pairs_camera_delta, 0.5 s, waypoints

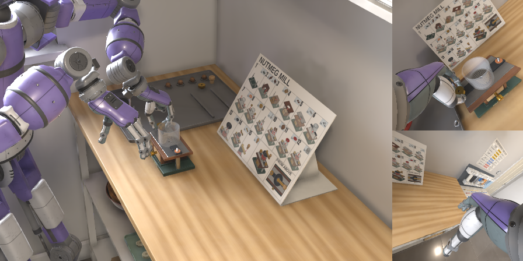R -167 32 1451, 0 85 53, 93 19 -31, 96, tips 15 -12 123, 21 106 124, 4 106 125, -13 107 122. L -113 -21 1954, 1 84 54, -97 14 -20, 18, tips 21 -31 124, 24 -67 126, 5 -61 124, -10 -42 56. Base. Camera 1120, 0 -84 -54

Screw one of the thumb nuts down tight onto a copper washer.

R: position x=+0 y=+1 z=+0 rotation rx=+0.0 ry=+0.1 rz=-0.1 | L: position x=+1 y=+1 z=-2 rotation rx=-0.2 ry=+0.2 rz=+0.0 grip=+14 thumb thumb_x=-4 thumb_y=+6 thumb_z=+0 index index_x=+0 index_y=-4 index_z=+0 middle middle_x=+1 middle_y=-11 middle_z=+0 ring ring_x=+0 ring_y=+1 ring_z=+6 | base forward=+0 left=+0 turn_left=+0.0
